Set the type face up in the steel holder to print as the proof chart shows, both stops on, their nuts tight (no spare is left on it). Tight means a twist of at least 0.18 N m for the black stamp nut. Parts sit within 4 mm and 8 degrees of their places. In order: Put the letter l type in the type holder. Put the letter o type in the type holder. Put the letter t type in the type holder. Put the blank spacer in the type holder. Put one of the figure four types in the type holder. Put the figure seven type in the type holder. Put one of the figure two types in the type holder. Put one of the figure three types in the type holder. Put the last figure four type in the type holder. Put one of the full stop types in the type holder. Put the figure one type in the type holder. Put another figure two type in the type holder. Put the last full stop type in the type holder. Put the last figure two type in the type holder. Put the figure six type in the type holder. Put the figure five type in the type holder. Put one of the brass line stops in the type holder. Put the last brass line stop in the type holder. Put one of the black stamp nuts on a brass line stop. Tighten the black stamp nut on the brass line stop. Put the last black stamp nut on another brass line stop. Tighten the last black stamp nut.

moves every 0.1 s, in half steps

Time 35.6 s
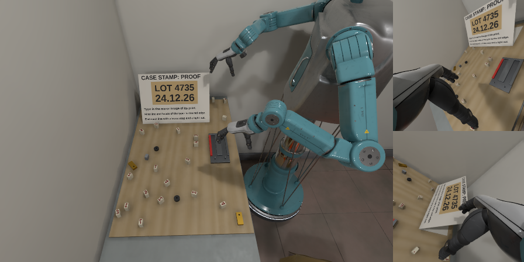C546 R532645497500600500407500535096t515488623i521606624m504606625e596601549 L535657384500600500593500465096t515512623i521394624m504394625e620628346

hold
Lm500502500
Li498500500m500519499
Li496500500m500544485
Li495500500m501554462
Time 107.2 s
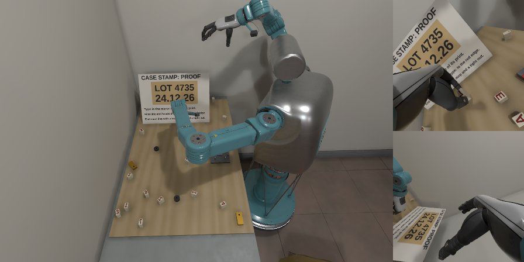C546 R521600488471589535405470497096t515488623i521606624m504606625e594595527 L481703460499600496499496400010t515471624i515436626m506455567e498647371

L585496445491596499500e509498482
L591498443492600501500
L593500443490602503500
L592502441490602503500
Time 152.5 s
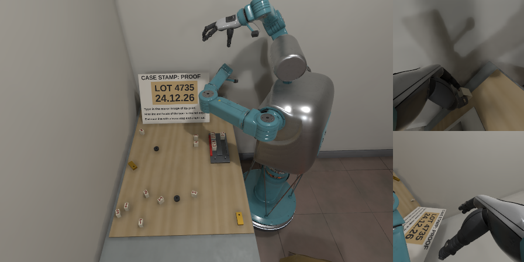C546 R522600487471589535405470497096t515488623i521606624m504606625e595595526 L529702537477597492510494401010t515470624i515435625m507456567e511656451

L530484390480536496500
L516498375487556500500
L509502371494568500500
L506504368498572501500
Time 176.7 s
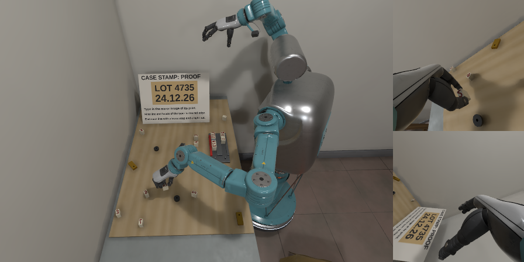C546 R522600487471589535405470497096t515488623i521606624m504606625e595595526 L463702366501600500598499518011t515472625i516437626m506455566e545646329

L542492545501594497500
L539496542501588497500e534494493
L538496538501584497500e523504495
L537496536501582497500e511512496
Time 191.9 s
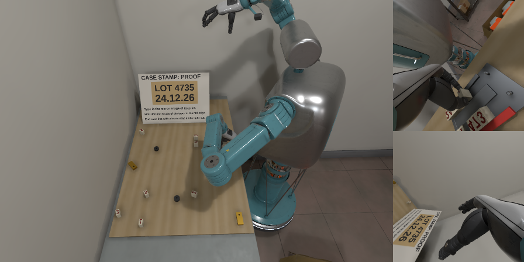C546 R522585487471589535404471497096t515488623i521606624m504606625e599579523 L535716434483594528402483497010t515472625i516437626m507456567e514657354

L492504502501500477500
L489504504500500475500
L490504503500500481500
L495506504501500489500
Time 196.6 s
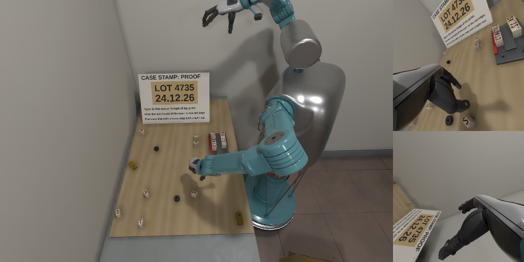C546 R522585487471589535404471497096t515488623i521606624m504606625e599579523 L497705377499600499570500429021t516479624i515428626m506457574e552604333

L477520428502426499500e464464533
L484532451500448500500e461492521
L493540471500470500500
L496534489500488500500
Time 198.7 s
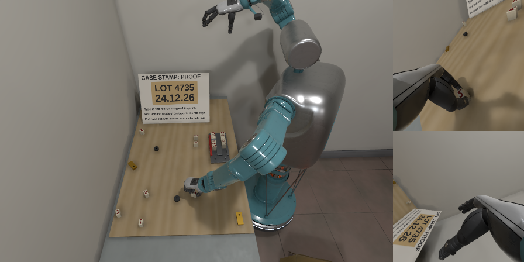C546 R522585487471589535404471497096t515488623i521606624m504606625e599580523 L493721365500600500592500460012t515473624i515437626m506456574e541609335

Lt501495499i501505498m500500497
Lt501494499i501505499
L500494500m500500497
L500484500m500500497
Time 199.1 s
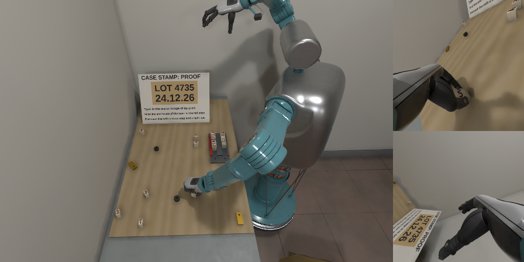C546 R522585487471589535404471497096t515488623i521606624m504606625e599580523 L493720365500600500592500460011t515473624i516437625m506456571e541609335

L500468500500502500500m500500497
L501448502
L503436510500510500500m500500497
L506436517499520498500
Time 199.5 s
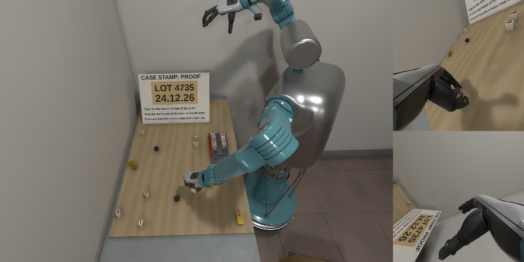C546 R522585487471589535404471497096t515488623i521606624m504606625e599580523 L493709367500600499589500455011t515472624i516437625m506456567e546601337

L506446525499528498500
L507460527499532498500
L509470533499540498500
L512472542499552496500e527530474
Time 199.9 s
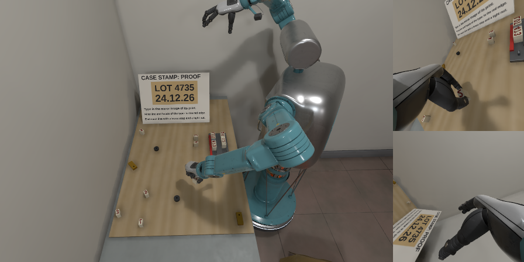C546 R522585487471589535404471497096t515488623i521606624m504606625e599580523 L495701373501600498575498433011t516472624i516437625m506456566e555600334

L516472556498568494500e511540475
L520472569496582495500e489546480
L523474577495592497500e467548488
L524474581495596497500e446548496
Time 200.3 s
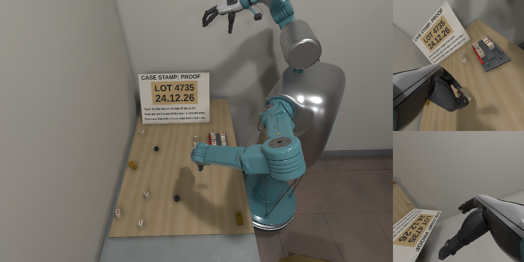C546 R522585487471589535404471497096t515488623i521606624m504606625e599580523 L499695387501600493523493403011t516472624i516437625m506456566e553609330

L524474581495596497500
L526474580495596497500
L527476577494594500500
L528478575494590500500
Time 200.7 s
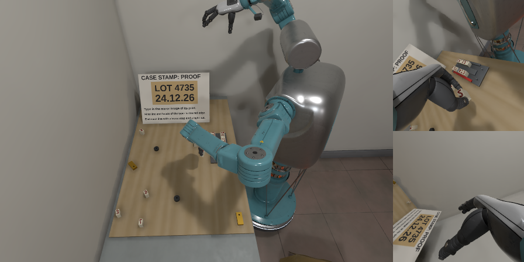C546 R522585487471589535404471497096t515488623i521606624m504606625e599580523 L505689404495599490456489411011t516472624i516437625m506456566e537621333

L525482563494576502500
L519490546496556501500
L517496532498542501500
L517498528498536501500
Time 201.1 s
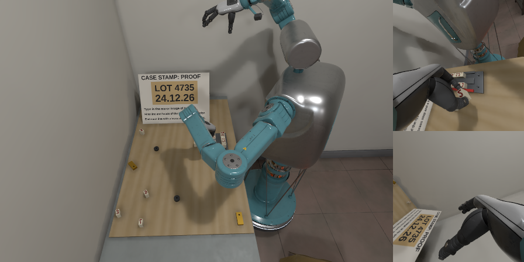C546 R522585487471589535404471497096t515488623i521606624m504606625e599580523 L509687413490599491424486436011t516472624i516437625m506456566e523637340

L526502534498540501500
L540508546499554503500
L559524552499562503500
L580544554499562503500
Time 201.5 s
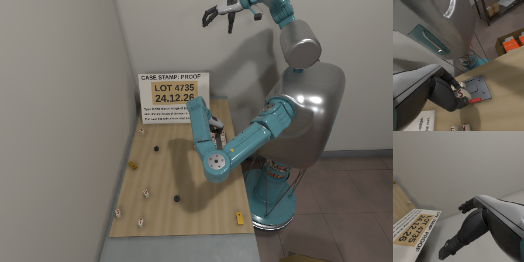C546 R522585487471589535404471497096t515488623i521606624m504606625e599580523 L518691423485599495406484470011t516472624i516437625m506456566e514650352

L588560545499554503500
L581564535501540502500
L560562523503526501500
L538554513503516501500
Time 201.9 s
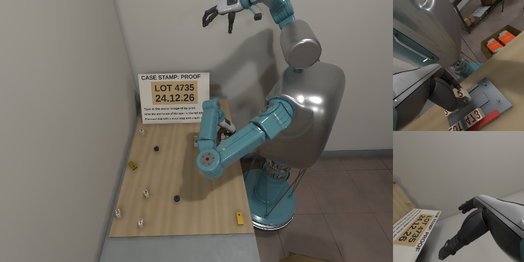C546 R522585487471589535404471497096t515488623i521606624m504606625e599580523 L533704430482598499402482496011t516472624i516437625m506456566e510663364

L521540506500508500500
L509524501
L503512501
L500504500
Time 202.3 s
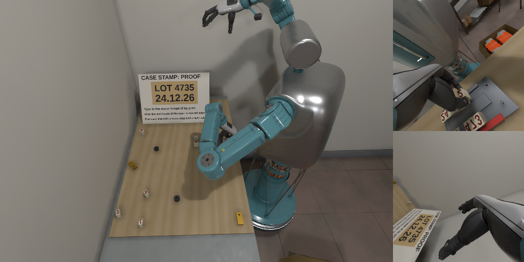C546 R522585487471589535404471497096t515488623i521606624m504606625e599580523 L535709430482598499402482498011t516472624i516437625m506456566e511667365

hold
hold
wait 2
L500512500503502501500
L501526502504502501500
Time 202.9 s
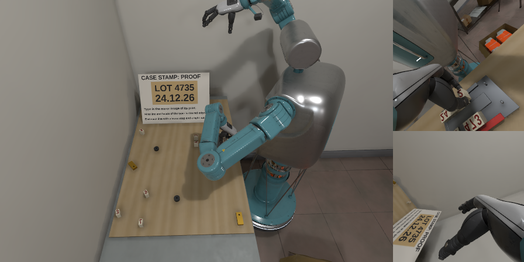C546 R522585487471589535404471497096t515488623i521606624m504606625e599580523 L535710430482598501402482499011t516472624i516437625m506456566e511667365

L501532502
L501528502
L501522502
L501514502
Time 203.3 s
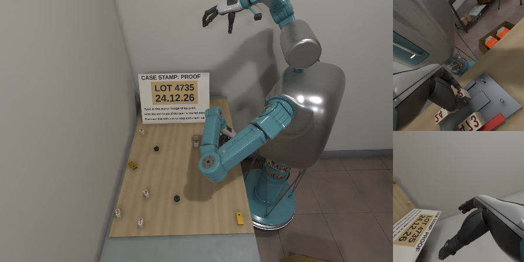C546 R522585487471589535404471497096t515488623i521606624m504606625e599580523 L535716431482598501402482499011t516472624i516437625m506456566e513669364

L503506501
L505502503499500498500
L501500502500500487500
L492502502501500477500
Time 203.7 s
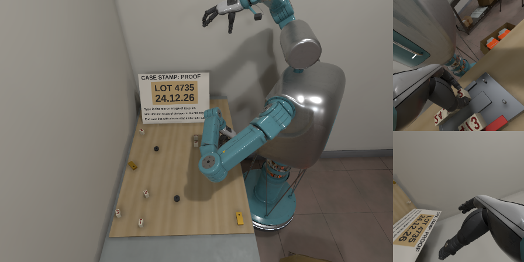C546 R522585487471589535404471497096t515488623i521606624m504606625e599580523 L535716431488599501401488499011t515473624i516437625m506456566e513670364

L489504504501500477500
L491504505500500481500
L495506504
L496508501t501496499i500503499
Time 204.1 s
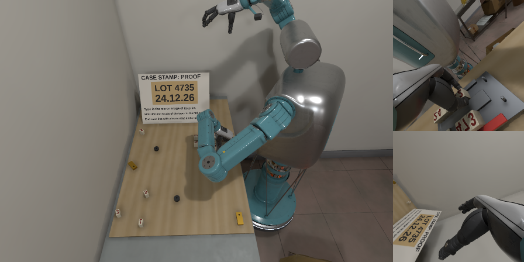C546 R522585487471589535404471497096t515488623i521606624m504606625e599580523 L534718432499600501400499499011t516473624i516437625m506456566e513670365

Lt500499500i500501500
L500502500500500500500t500501500i500499500
L500500500t500502500i500499500
Lt500502500i500498500
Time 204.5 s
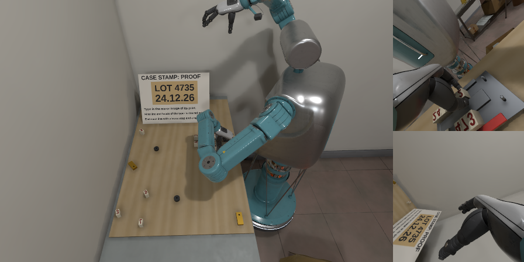C546 R522585487471589535404471497096t515488623i521606624m504606625e599580523 L534718432499600502400500499013t516474624i516436626m506456566e513671365

Lt500503500i500498500
Lt500505500i500493500m500500501
Lt500504500m500500502
Lt500502500
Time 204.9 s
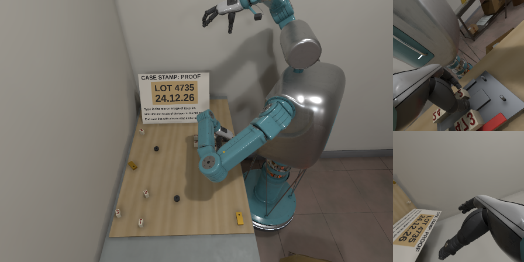C546 R522585487471589535404471497096t515488623i521606624m504606625e599580523 L534718432499600502400499499021t515478624i516429626m506456568e513671365

Lm500500506
hold
Lm500500505
Lm500500502
hold
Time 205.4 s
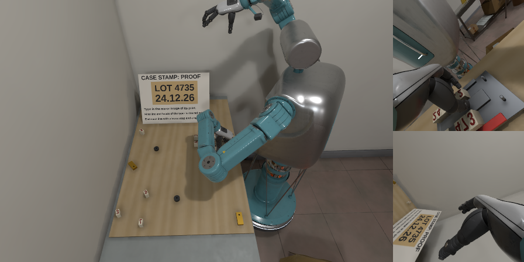C546 R522585487471589535404471497096t515488623i521606624m504606625e599580523 L534718432499600501400499499021t515479624i516428626m506456574e513671365

hold
L500488500
L500476500
L494458496e490476495
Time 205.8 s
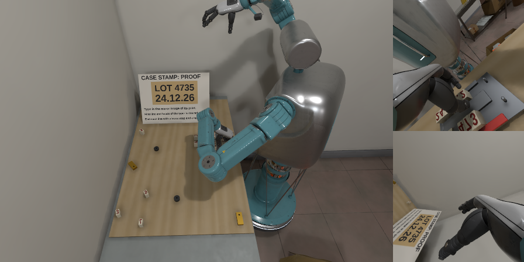C546 R522585487471589535404471497096t515488623i521606624m504606625e599580523 L534715432499600502400499499021t515479624i516428626m506456574e513670365

L484446488500498500500
L454450469500492500500
L425466449500486500500
L401484435499482498500
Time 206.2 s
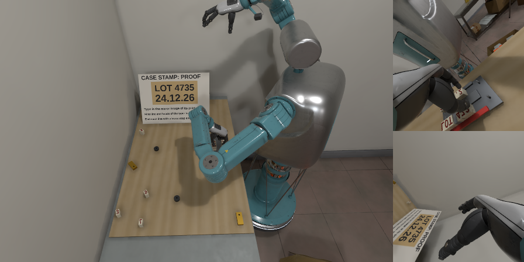C546 R522585487471589535404471497096t515488623i521606624m504606625e599580523 L522705424499600502400499492021t515479624i516428626m506456574e512661358

L393496427499480498500
L388500425500480500500
L388502425501480502500
L388502425498478501500
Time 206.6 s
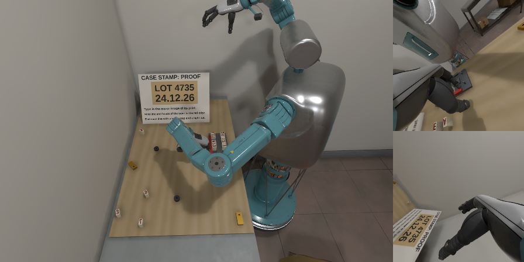C546 R522585487471589535404471497096t515488623i521606624m504606625e599580523 L499705408500600502403500477021t515479624i516428626m506456574e516653350

L388502425498474501500
L388502425498466501500
L390502426499458503500
L393500429497446503500
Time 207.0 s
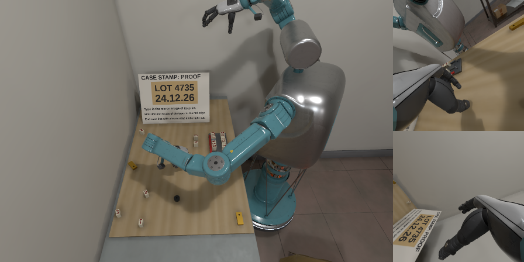C546 R522585487471589535404471497096t515488623i521606624m504606625e599580523 L476705393500600502413501452021t515479624i516428626m506456574e514653352

L396502433496436501500
L402502437496422499500
L410502443498410501500
L421502450498404501500e498488501
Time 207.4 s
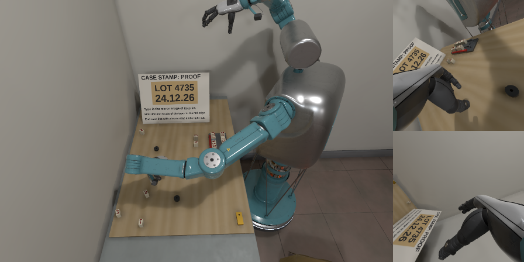C546 R521585487471589535404471497096t515488623i521606624m504606625e599580523 L456705380500600501454501411021t515479624i516428626m506456574e511654358

L431502455498402501500e509486482
L437502460498400501500e520486464
L439504461498400501500e528488457
L445512467498410501500
